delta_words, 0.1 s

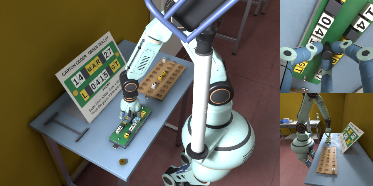R -43 991 812, 1 100 2, -86 0 52, 16, tips 0 -15 147, 15 9 147, -14 9 147. Base. Camera 1049, 0 71 71, 100 0 0

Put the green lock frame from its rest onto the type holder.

R left 2 up 15 near 2 ccw 1 tipright 1 open 24t500483499i515509499m486508498
